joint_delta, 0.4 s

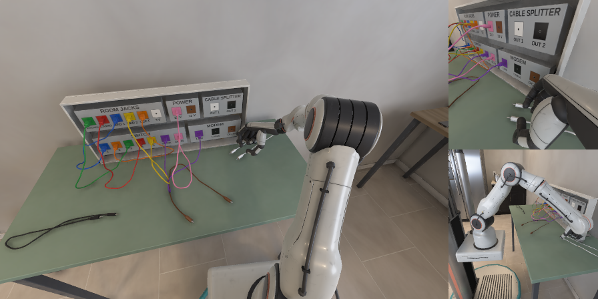R joints 22 32 95 36 76 -97, 640 -5 41, -22 47 -85, 85 52 7, 12, tips 24 43 155, 25 91 156, 9 62 105, -14 57 94, -30 56 84. Torso joints 390. Base. Camera 23 148 660, 71 -7 -70, -10 -100 0

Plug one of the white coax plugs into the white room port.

R484522517523470485499t500500500i500500500m500500500r500500499l500500499 B500500500
